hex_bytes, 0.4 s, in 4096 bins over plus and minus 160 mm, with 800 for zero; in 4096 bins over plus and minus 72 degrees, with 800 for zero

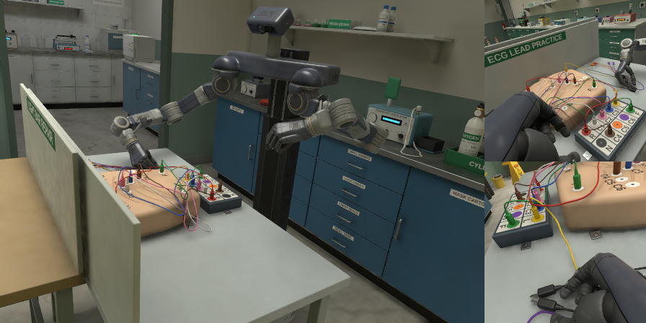R -301 572 1470, 68 70 22, 20 12 -97, 11, tips 15 28 124, 15 65 126, 6 44 74, -10 40 66, -22 39 59. L 136 331 1119, -26 85 46, 96 21 17, 11, tips 15 -28 125, 15 -65 126, 7 -43 74, -10 -41 66, -21 -39 60. Base. Camera 590, 3 33 94, 100 -10 0

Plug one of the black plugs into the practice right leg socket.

82080485B804802802E1C800800800800800800800800800800800800800800800800800800800800800E21800800800800800800800800800800800800800800800800800800
